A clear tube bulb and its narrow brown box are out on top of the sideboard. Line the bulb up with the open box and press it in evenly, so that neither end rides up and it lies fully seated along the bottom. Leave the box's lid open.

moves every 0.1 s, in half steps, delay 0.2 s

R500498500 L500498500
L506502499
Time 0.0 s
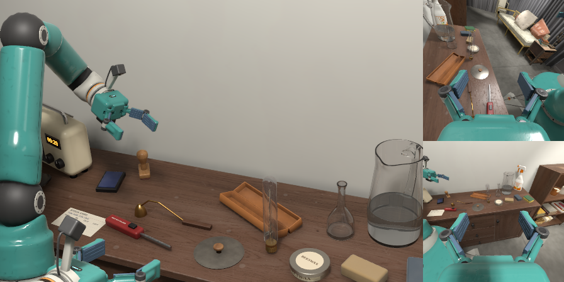C530 R462663452555523580583497444096e368613413 L449688593566530431435476428096e399621581

L513506494501500498500
L528516489504500498500
L544526483504500498500
L561534477505498496500
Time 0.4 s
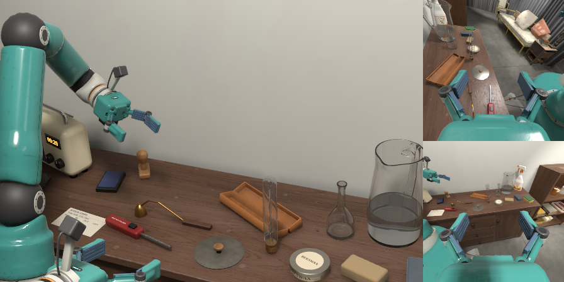C530 R462663452555523580583497444096e368613413 L451689592566530431435477428096e400622582

L573542475508498495500
L579546472508498495500
L581548468508498495500
L583550469509498494500
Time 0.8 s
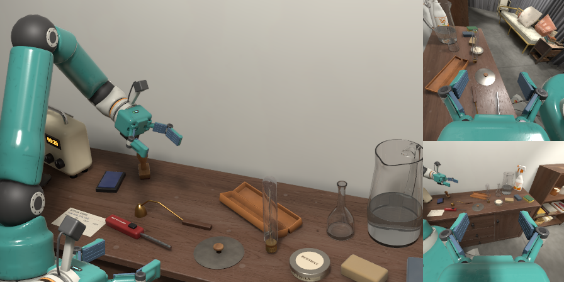C530 R462663452555523580583497444096e368613413 L465697587567532433434482427096e404624584

L583550469509496494500
L582548471508496495500
L582548471509498496500
L583548469510498495500
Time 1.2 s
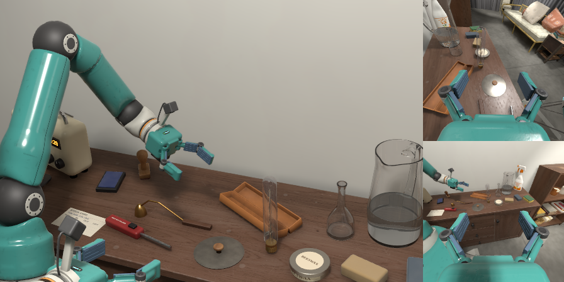C530 R462663452555523580583497444096e368613413 L481707581569532435435488425096e413629589

L582548471509496494500
L574544473506496494500
L564536476506498494500
L548526483507498497500
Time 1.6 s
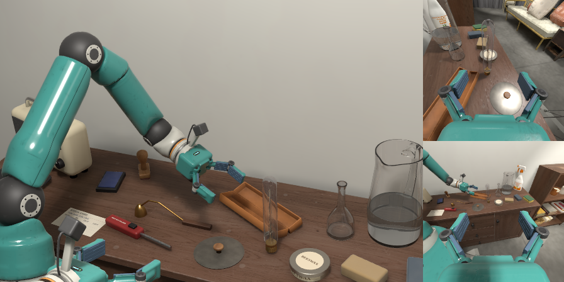C530 R462663452555523580583497444096e368613413 L499718574570534438435495424096e425637591

L532518490
L518508494
hold
L500498500501500498500
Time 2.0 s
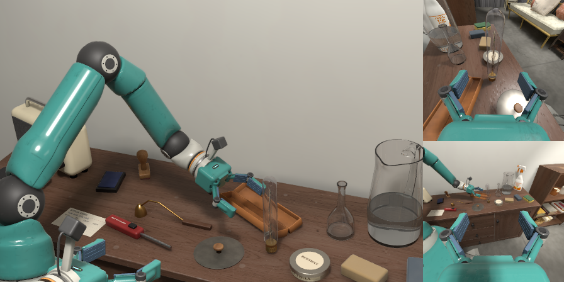C530 R462663452555523580583497444096e368613413 L510725570572534439436499423096e433643591

hold
hold
hold
hold
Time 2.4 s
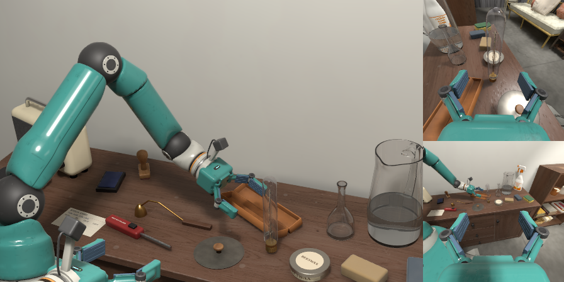C530 R462663452555523580583497444096e368613413 L510725570572534440436500423096e433644591

hold
L499494502
hold
hold
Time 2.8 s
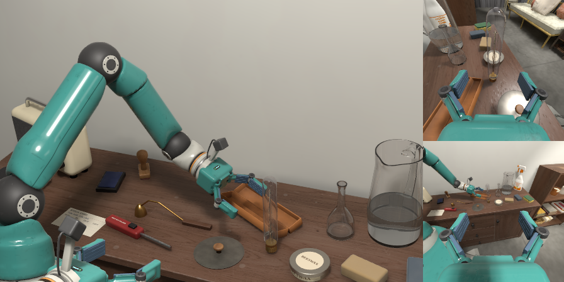C530 R462663452555523580583497444096e368613413 L510725570572534440436500423096e433644591

hold
L507502493500500500489
L517508485500500500467
L528516475
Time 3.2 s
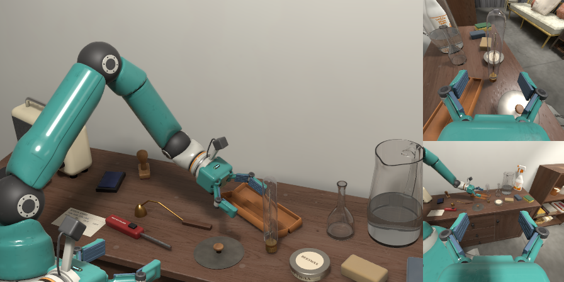C530 R462663452555523580583497444096e368613413 L510725570572534440436500423096e433643591

L532518471500500500460
L530516474500500500465
L522510480
L511504490
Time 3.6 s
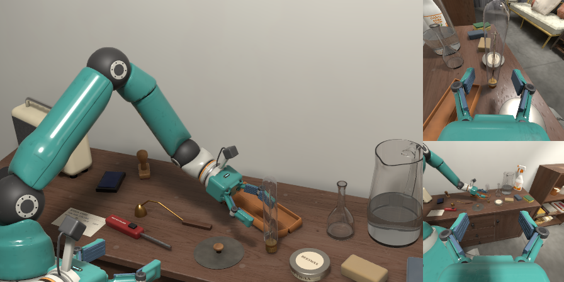C530 R462663452555523580583497444096e368613413 L516729565572534439435500424067e438646590

hold
hold
L498498499500500500475
hold
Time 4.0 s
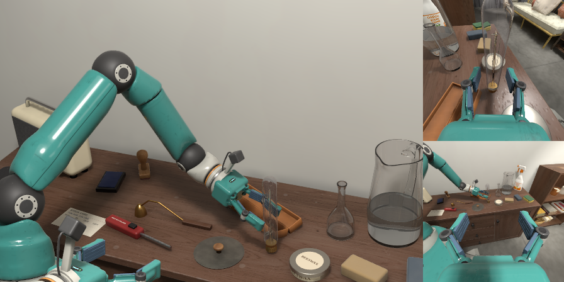C530 R462663452555523580583497444096e368613413 L519730563572534440436500424052e441648589

hold
hold
hold
hold
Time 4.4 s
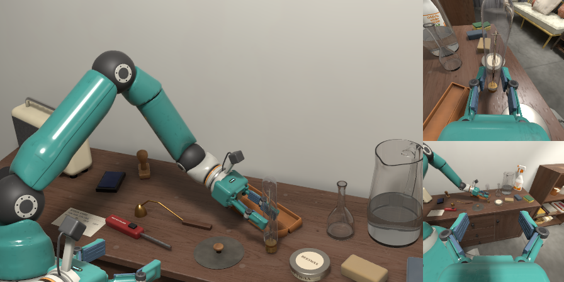C530 R462663452555523580583497444096e368613413 L519730563572534440436500424030e441648589

hold
hold
L501486503
L500472507502500504500
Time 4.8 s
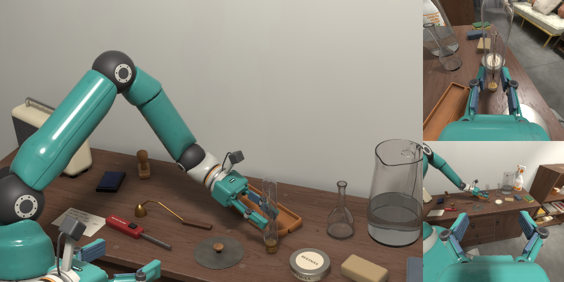C530 R462663452555523580583497444096e368613413 L519730563572534440436500424030e441648589

L500458514507500507500
L502452520513502513500
L502458527519506519500
L502470534521506523500
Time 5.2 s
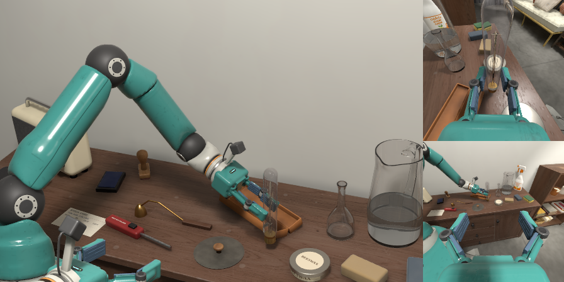C530 R462663452555523580583497444096e368613413 L519724565570539441435500424030e438644588

L502480534520504522500
L504482528517504518500
L502486520513502513500
L500490514509502508500
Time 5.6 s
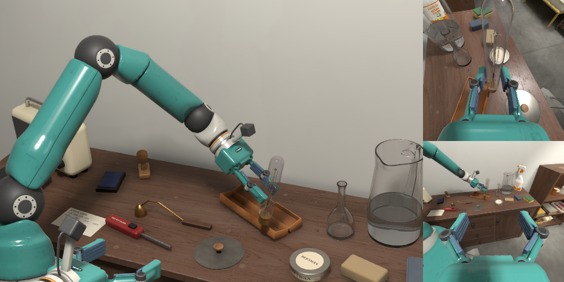C530 R462663452555523580583497444096e368613413 L520718572561558445432501426030e434637584

hold
L499496502502500501500
hold
hold
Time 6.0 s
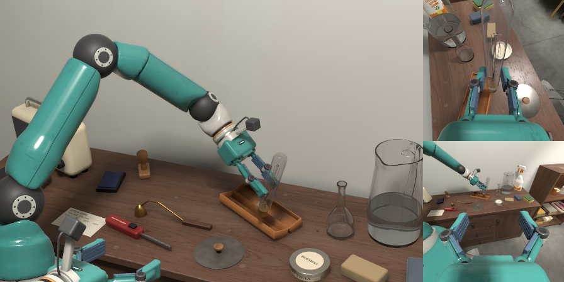C530 R462663452555523580583497444096e368613413 L520717574557564448431502427030e434636583

hold
hold
L501498503502500504500
L500500507505502508500
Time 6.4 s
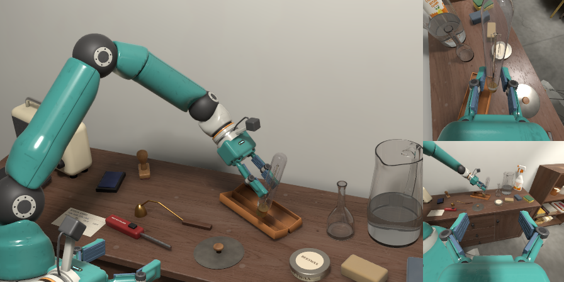C530 R462663452555523580583497444096e368613413 L520717574557564448432502427030e433636583

L500502512511504512500
L500502519515504517500
L500504523521504520500
L500506526525506525500
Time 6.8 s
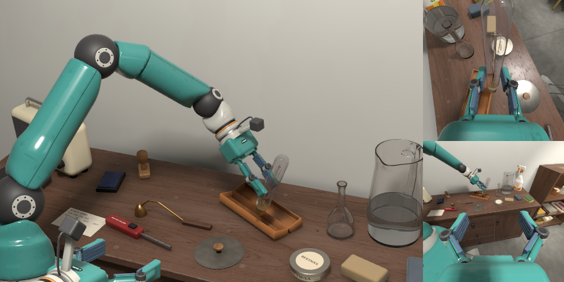C530 R462663452555523580583497444096e368613413 L520718576551571451430501429030e434636583

L501508529526506526500
L501510529526506526500
L500512531526506526500
L500514531526506526500
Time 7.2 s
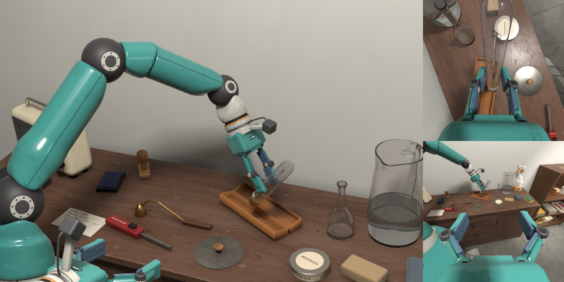C530 R462663452555523580583497444096e368613413 L520719582535586463427501432030e438637581

L499514528523504524500
L499512521521504520500
L499508516515502514500
L499504509509502508500
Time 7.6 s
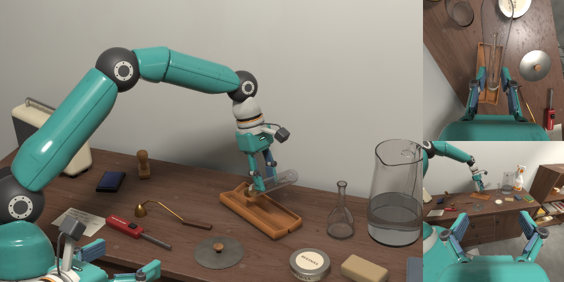C530 R462663452555523580583497444096e368613413 L520723588518596479424499435030e445642579

L500500504504502505500
hold
hold
hold
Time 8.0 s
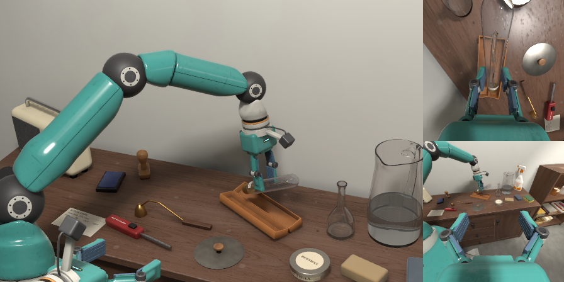C530 R462663452555523580583497444096e368613413 L520724590511598484423499436030e448645578

L498500503502500501500
L499504506506500506500
L500510512510502511500
L500514514515504514500
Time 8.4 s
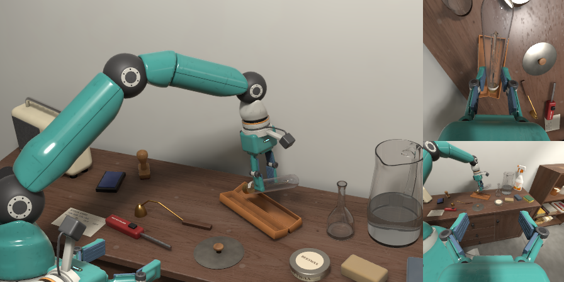C530 R462663452555523580583497444096e368613413 L520724590511598485423499436030e449645578

L500520519519504519500
L500524523523506524500
L500526526525506525500
L502526527525506525500
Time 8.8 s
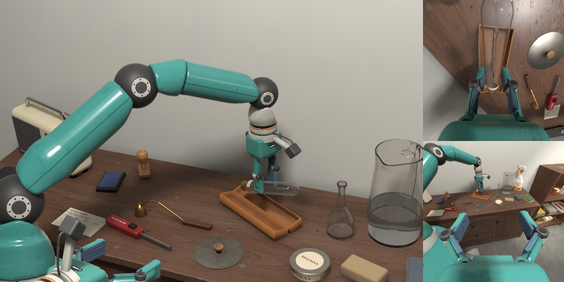C530 R462663452555523580583497444096e368613413 L520728594498600497422496437030e454651576

L500526526523506524500
L500526523522506521500
L500524519518504516500
L500524514513502513500
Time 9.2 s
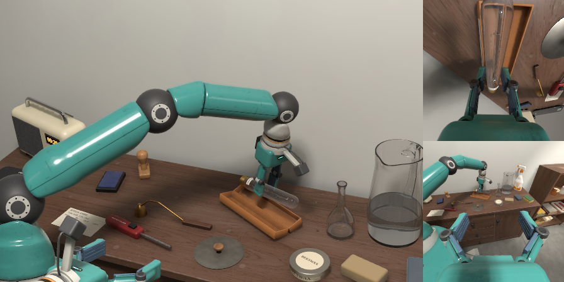C530 R462663452555523580583497444096e368613413 L521735599480597514420493440030e463664572

L499526509507502507500
L499526502
L498520499
L500514500
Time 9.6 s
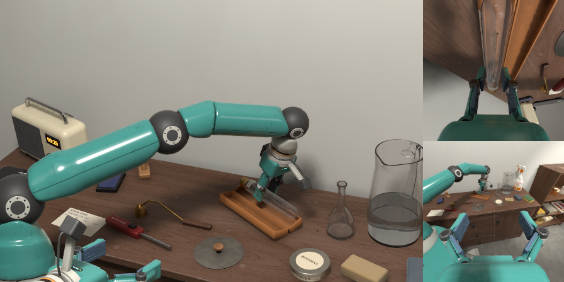C530 R462663452555523580583497444096e368613413 L521741602473594523420491441030e468675569

L500506500
hold
hold
L498498499500500500510
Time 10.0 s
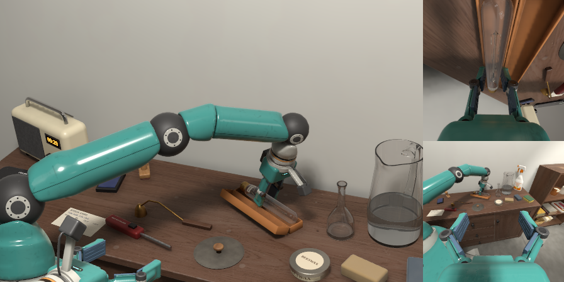C530 R462663452555523580583497444096e368613413 L521744602473594523420492441030e468677569

L500498500500500500507
hold
hold
hold
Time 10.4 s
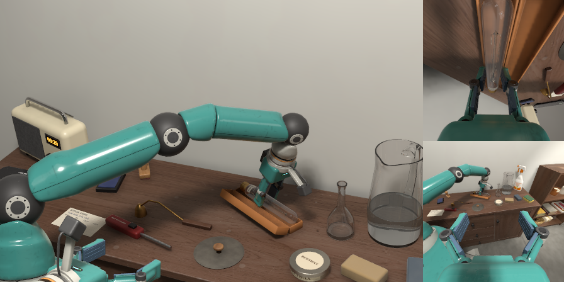C530 R462663452555523580583497444096e368613413 L521744602473594523420492441030e468677569

hold
hold
L497496501
L497494501
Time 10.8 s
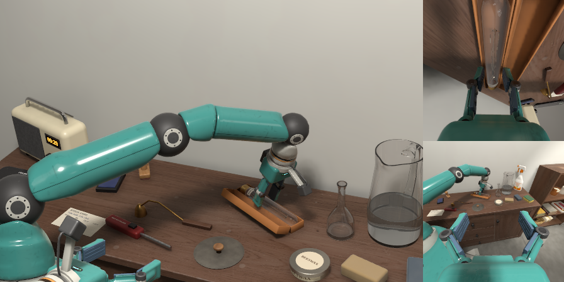C530 R462663452555523580583497444096e368613413 L521744602473594523420492441037e468677569

L500486500502500497500
L500480500505500492488
L500476500508500491500
L498478499507500493477
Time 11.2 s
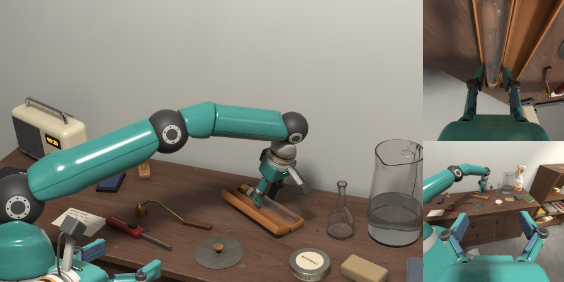C530 R462663452555523580583497444096e368613413 L521742602475594524420494441037e468675569

L499484497503500495500
hold
L500500500
L499504502
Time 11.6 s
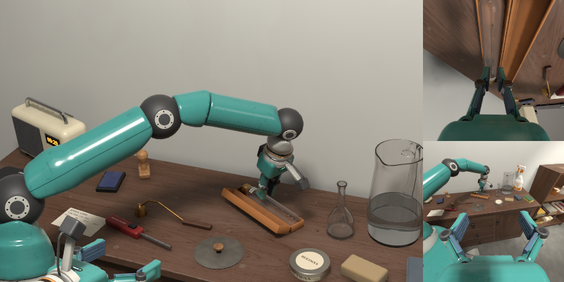C530 R462663452555523580583497444096e368613413 L521739601479594528419500441014e465666570

L497508501
L497508501
L500508500
L500508500
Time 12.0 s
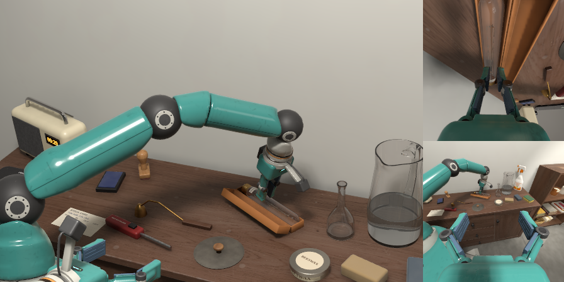C530 R462663452555523580583497444096e368613413 L521740602479594527419500441014e465667570

L500506500500500500500
L498506499
hold
hold
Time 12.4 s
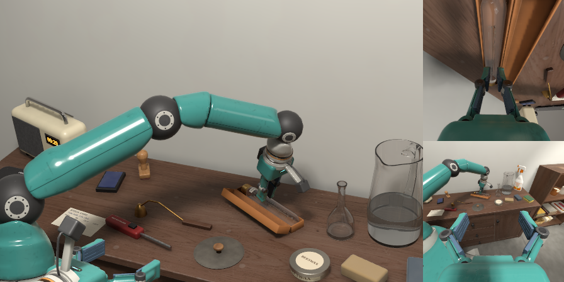C530 R462663452555523580583497444096e368613413 L521741602480594528419500441014e465667570

L498494499499500502507
L498482499498500499524
L495462497495500492500
L491450492493500484538
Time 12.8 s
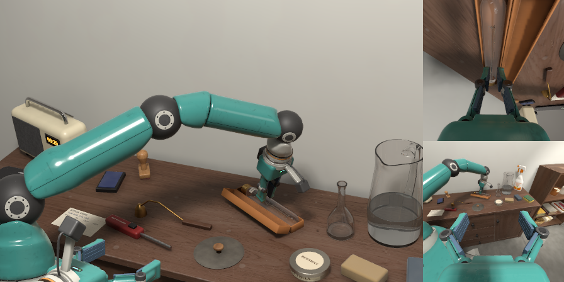C530 R462663452555523580583497444096e368613413 L521740601480594528420500441014e465667570

L486452489489502476500
L483460485486502470533
L482462484482500468500
L481462481482500468520
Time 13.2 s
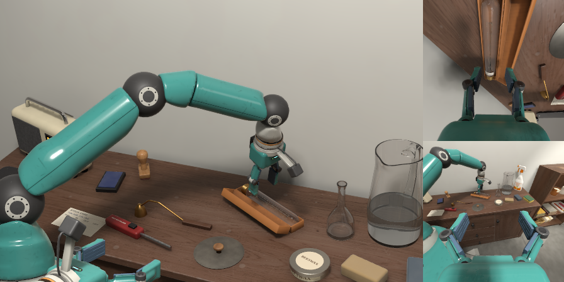C530 R462663452555523580583497444096e368613413 L519731600493597522419507441055e458654572

L483460482482502468500
L482462484484502469519
L485466486487500471500
L487472487489500476508
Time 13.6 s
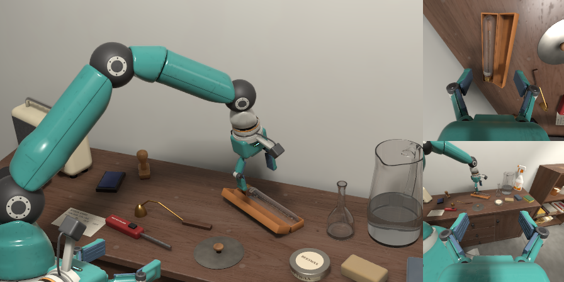C530 R462663452555523580583497444096e368613413 L515723596517598510422519440084e443638575

L491480492490502482500
L494486494493502489500
hold
hold
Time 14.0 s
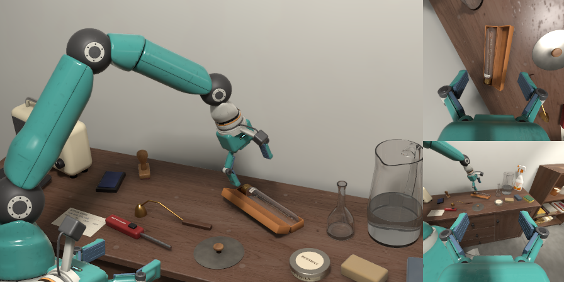C530 R462663452555523580583497444096e368613413 L513719594532595503426527439096e433630576

hold
hold
hold
hold
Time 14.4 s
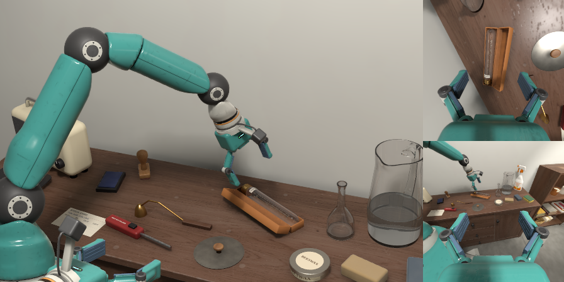C530 R462663452555523580583497444096e368613413 L513718593534594501426527439096e431629576

hold
hold
hold
hold
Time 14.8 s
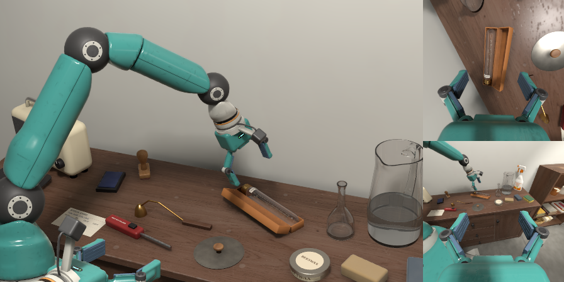C530 R462663452555523580583497444096e368613413 L513718593534594501426527439096e432629576

done
